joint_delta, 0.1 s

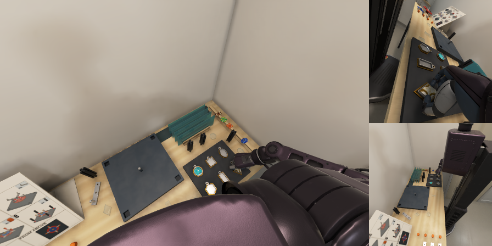R joints -41 61 -3 101 101 -42 -94, 203 -313 874, 0 0 -100, 30 96 0, 13, tips 14 21 91, 14 56 92, 5 37 55, -9 35 49, -18 34 45. Torso joints 848. Base. Camera 114 -26 1555, 50 -17 -85, -33 -95 0

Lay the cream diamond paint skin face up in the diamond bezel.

R500500500500499501500500t500499500i500501500m500500500r500500500l500500501 B500500500
